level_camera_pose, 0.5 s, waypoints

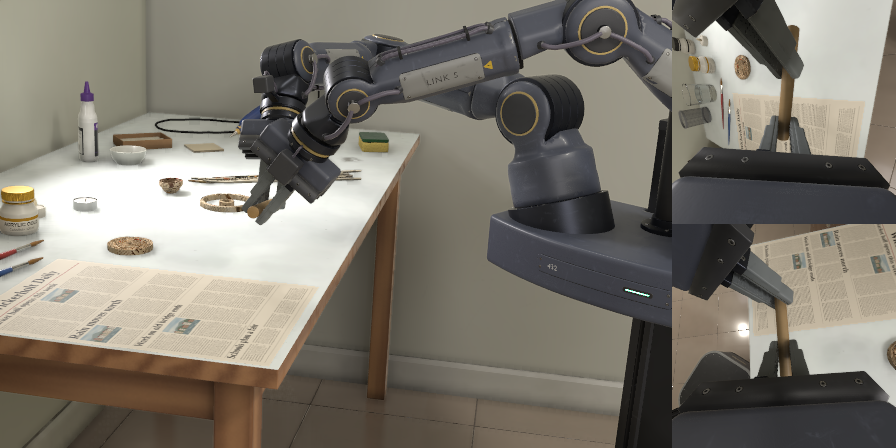R -77 355 1347, -6 82 -58, -97 8 21, 15. L -92 350 1272, -53 81 25, 77 59 -25, 15. Camera 463, 1 28 96, 100 -5 0
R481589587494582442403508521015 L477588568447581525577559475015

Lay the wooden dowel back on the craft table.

R481589587494582443403508521000 L477588568447581525577559475046
